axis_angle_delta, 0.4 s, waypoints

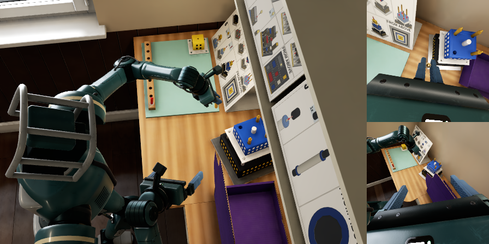R 364 -61 516, 46 69 -56, 89 -32 33, 110. L 526 341 261, 52 10 -85, 18 -98 0, 12. Base. Camera 357 -547 1623, 2 51 -86, 100 -7 -1

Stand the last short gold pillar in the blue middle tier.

right position: 0.0 0.0 0.0
left position: 6.1 -6.8 1.5; rotation: 0.00 0.00 -1.00 23.6; gripper: 0.8
base: 0.0 0.0 0.0
